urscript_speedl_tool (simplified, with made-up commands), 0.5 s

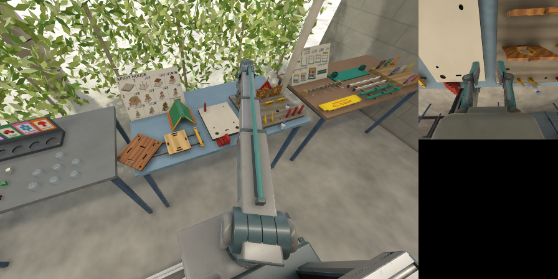R 209 700 892, 0 100 0, 94 0 35, 36. Base. Camera 832, 0 79 61, 100 0 0

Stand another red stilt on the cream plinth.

speedl(in_tool([-0.121, 0.248, 0.002, 0.00, 0.00, 0.00]), a=5)
rq_move(161)
set_base([0.000, 0.000, 0.000])
